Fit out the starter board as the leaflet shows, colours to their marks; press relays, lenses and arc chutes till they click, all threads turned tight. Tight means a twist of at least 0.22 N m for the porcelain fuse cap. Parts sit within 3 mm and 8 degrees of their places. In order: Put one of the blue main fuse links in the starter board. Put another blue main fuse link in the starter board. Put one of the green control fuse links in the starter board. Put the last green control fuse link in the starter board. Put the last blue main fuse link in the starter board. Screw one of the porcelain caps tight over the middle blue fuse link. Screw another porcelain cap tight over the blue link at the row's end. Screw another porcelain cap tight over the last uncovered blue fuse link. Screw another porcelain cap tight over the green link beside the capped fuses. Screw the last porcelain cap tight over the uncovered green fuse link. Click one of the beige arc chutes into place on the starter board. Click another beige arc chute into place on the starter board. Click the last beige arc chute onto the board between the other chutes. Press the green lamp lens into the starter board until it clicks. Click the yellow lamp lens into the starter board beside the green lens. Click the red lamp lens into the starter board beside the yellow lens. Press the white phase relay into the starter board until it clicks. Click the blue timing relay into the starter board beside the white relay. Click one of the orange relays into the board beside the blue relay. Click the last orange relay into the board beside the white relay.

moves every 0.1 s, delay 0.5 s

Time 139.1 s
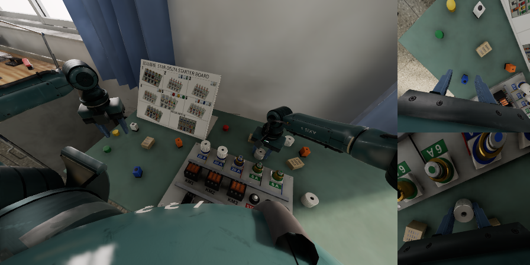C547 R566638341500600500418500557039e591554276 L426600339500600500596500526052e376548282 E525547

R500490500
R500477500
R499462500
R497455499499497500500
R490459495499488500500e505474500
R480469490500477500500e504477499
R469483485500464500500
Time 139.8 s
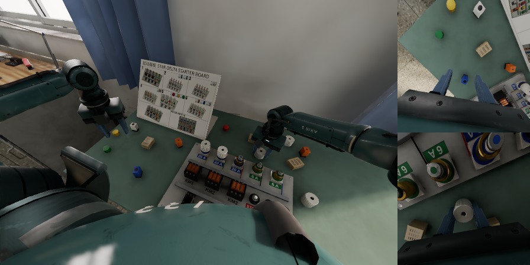C547 R566635341500600500418500557039e592553276 L426600339500600500596500526052e376548282 E525547

R462493483500455500500
R462500482499455499500
R466500484500460499500
R472503487500467500500
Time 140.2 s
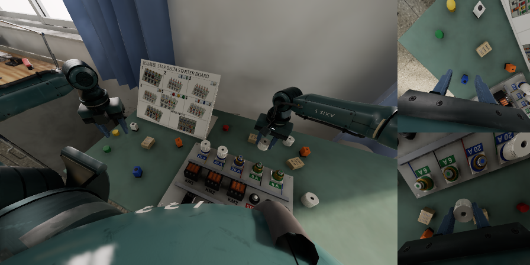C547 R563619340500600500412500548039e595543275 L426600339500600500596500526052e376548282 E525547

R478507490500475501500
R486511494499485500500
R494511497499493500500
R499507499
